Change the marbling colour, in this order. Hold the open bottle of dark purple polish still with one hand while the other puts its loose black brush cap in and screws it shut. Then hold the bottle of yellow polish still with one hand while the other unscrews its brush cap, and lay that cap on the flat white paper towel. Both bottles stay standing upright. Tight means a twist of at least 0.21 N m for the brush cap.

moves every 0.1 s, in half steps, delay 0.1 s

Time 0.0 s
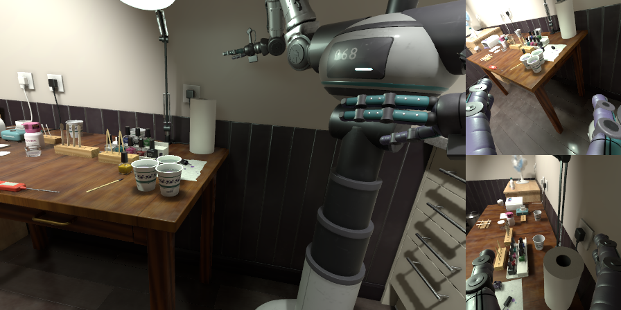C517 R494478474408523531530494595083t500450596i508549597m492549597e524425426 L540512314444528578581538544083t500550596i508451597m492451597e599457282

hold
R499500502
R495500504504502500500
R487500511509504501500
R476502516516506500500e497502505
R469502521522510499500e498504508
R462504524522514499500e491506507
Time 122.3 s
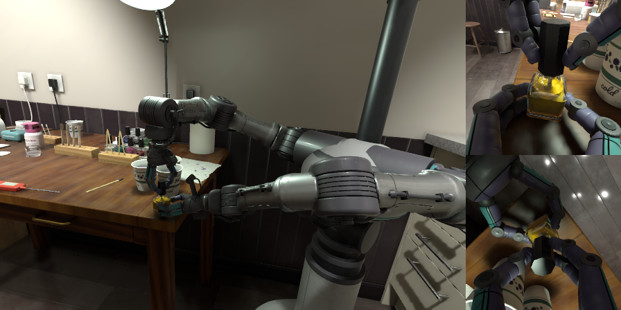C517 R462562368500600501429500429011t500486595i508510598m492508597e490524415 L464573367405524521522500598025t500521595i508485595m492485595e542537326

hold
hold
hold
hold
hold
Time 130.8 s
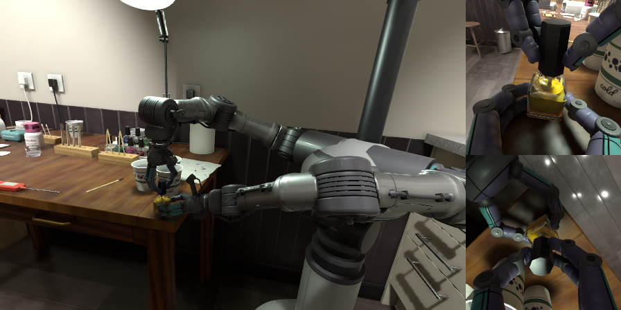C517 R462562368500600501429500429011t500486595i508509597m492508596e490524415 L464573367405524521522500598025t500521595i508485595m492485595e542537326

hold
hold
hold
hold
hold
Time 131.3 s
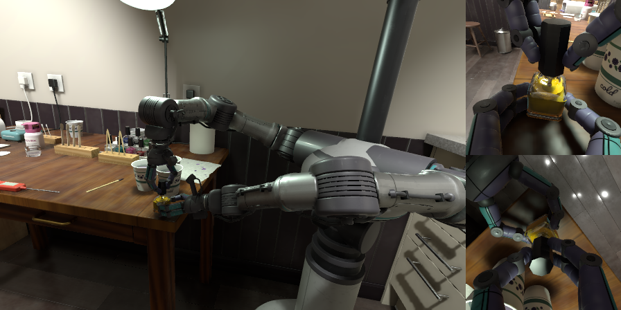C517 R462562368500600501429500429011t500486595i508509597m492508596e490524415 L464573367405524521522500598025t500521595i508485595m492485595e542537326

hold
hold
R501496498
R501490498
R500478500m500488494
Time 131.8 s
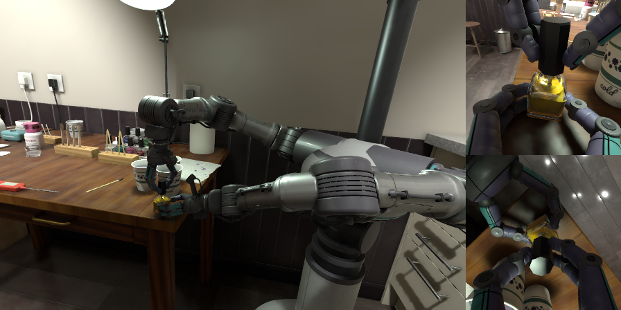C517 R462562368500600501429500429011t500485595i508509597m492508596e490524415 L464573367405524521522500598025t500521595i508485595m492485595e542537326

R500468500
R500456500t500508498i500493498m500492497
R503446499501506503500
R512442496507528509500t500509497i500494498
R521444492515552518500
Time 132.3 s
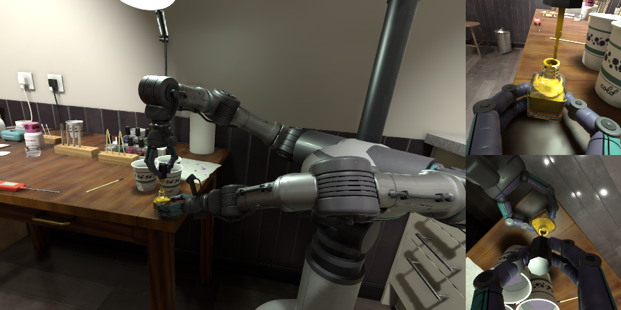C517 R462551368498600501426500433012t500484596i508508597m492507596e492520414 L464573367405524521522500598025t500521595i508485595m492485595e542537326

R524452498518568525500
R525462506517572526500e529456487
R523472512514572527500e531454491
R524480519513574529500e533456496
R521490527509574531500e535458500
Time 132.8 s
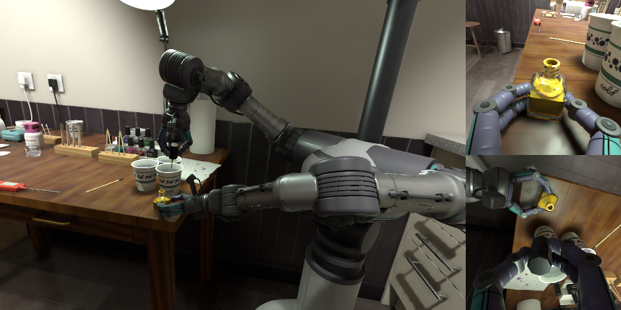C517 R469540369483596523402485489012t500484596i508508597m492507596e499508409 L464573367405524521522500598025t500521595i508485595m492485595e542537326

R521496531508574533500e533464503
R519502537507574535500
R517508541507574539500
R518514548506572541500
R517518553502572543500
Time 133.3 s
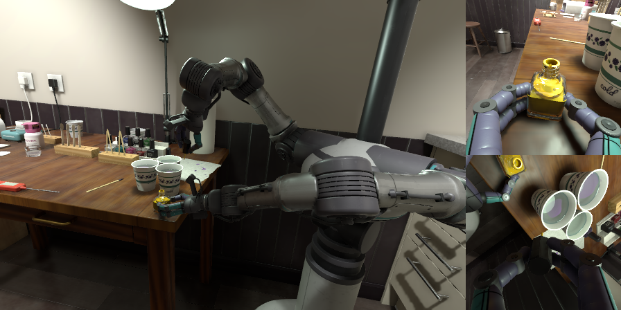C517 R474540380475586545427453550012t500484596i508508597m492507596e506500411 L464573367405524521522500598025t500521595i508485595m492485595e542537326

R516524559500570547500
R513530564501568549500
R512536570500566554500
R511542574501564557500
R506548579499558560500
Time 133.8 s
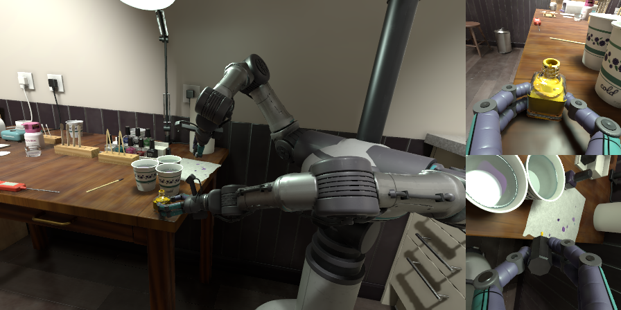C517 R479549400472571564506434575012t500484596i508508597m492507596e511496418 L464573367405524521522500598025t500521595i508485595m492485595e542537326

R503550581499552564500e500502523
R498550585496546568500
R493548585497538571500
R486544578498526569500
R478540571499518564500e482514491
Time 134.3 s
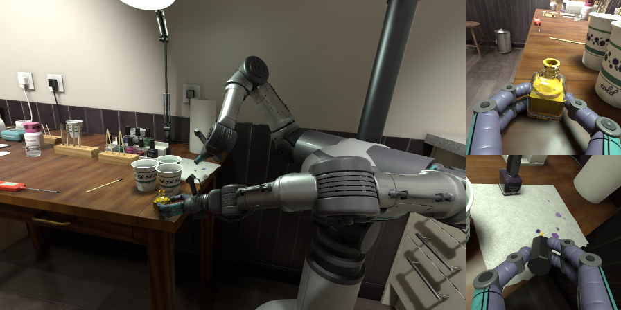C517 R478561421462554575565457563012t500484596i508508597m492507596e511497422 L464573367405524521522500598025t500521595i508485595m492485595e542537326

R473534561497510559500
R468528549498502555500
R465526535498498546500
R468526523498498534500
R479522511499498518500
